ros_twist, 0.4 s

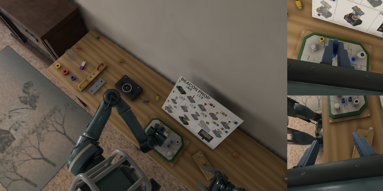R 361 -289 165, -5 70 -71, 100 8 1, 76. L 433 27 131, 72 2 -70, 2 -100 0, 11. Base. Camera 150 -78 1324, 30 26 -92, 64 -77 -1

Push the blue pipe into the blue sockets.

right_twist: {linear: {x: 0.000, y: 0.000, z: 0.000}, angular: {x: 0.00, y: 0.00, z: 0.00}}
right_gripper: {position: 0.076}
left_twist: {linear: {x: -0.034, y: -0.228, z: -0.023}, angular: {x: 0.00, y: 0.00, z: 0.00}}
left_gripper: {position: 0.000}
cmd_vel: {linear: {x: 0.000, y: 0.000}, angular: {z: 0.000}}
